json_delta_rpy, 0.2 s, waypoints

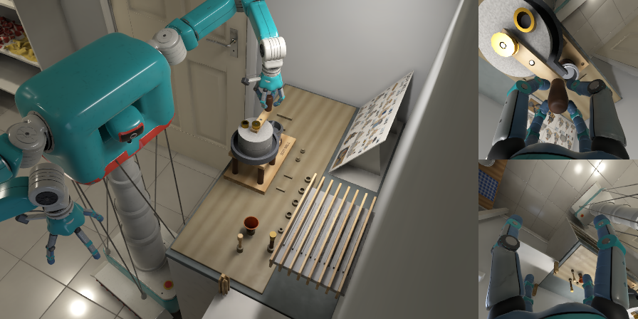R 328 -360 372, 0 0 -100, 0 100 0, 126, tips 0 -73 123, 72 0 123, 0 72 123, -72 0 123. L 358 414 289, 0 1 -100, -99 -17 0, 37, tips 0 26 123, 25 0 123, 0 -25 123, -25 0 123. Base. Camera 952 -543 1279, -39 52 -76, 79 61 1

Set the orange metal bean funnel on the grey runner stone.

{"right": {"position": {"x": 0.8, "y": 0.3, "z": 0.0}, "rotation": {"roll": 0.0, "pitch": -0.2, "yaw": 0.0}}, "left": {"position": {"x": 0.0, "y": -0.5, "z": -0.7}, "rotation": {"roll": 0.0, "pitch": -0.2, "yaw": 0.3}, "grip": 0.32, "thumb": {"thumb_x": 0.0, "thumb_y": 1.1, "thumb_z": 0.0}, "index": {"index_x": 2.0, "index_y": 0.0, "index_z": 0.0}, "middle": {"middle_x": 0.0, "middle_y": -2.3, "middle_z": 0.0}, "ring": {"ring_x": -1.6, "ring_y": 0.0, "ring_z": 0.0}}}
